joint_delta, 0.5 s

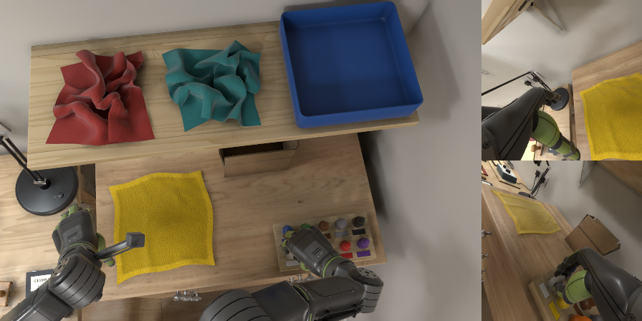R joints 151 3 98 130 -103 -78 -136, 259 -443 68, 13 4 -99, 98 16 14, 9, tips 16 33 124, 24 57 125, 7 57 125, -11 43 56, -22 42 51. L joints 114 0 -77 77 -106 100 -105, 482 -94 177, 0 0 -100, -100 0 0, 96, tips 15 12 123, 21 -106 124, 4 -106 125, -13 -107 122, -28 -104 102. Torso joints 242. Base. Camera 230 -273 1044, 27 -17 -95, -50 -87 1

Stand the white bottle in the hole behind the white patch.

R500500500500500500500520t500490500i500513500m500512500r500499502l500500503 B500500500
